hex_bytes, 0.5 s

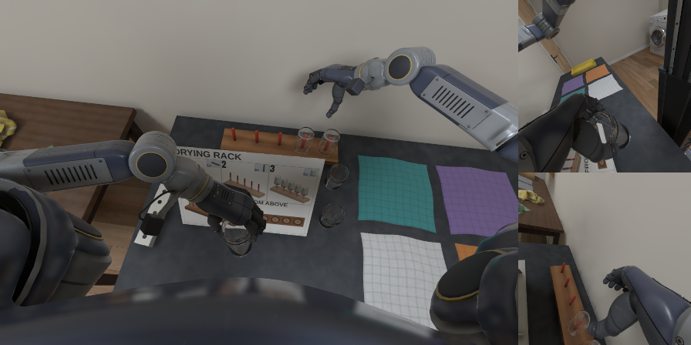R 166 500 461, -21 98 0, -58 -13 81, 78, tips 15 0 124, 21 93 126, 4 93 126, -12 94 121, -27 92 108. L -48 511 99, 5 96 -29, -99 9 13, 54, tips 16 -11 124, 21 -78 125, 4 -81 125, -12 -76 121, -28 -90 109. Base. Head 6 64. Camera 799, 0 90 43, 100 0 0

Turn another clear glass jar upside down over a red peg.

8B97775F865BA1496330280080080080080080080080080080080080080080080073E8BD5B8947A2949C981800800800800800800800800800800800800800800800800800800800800
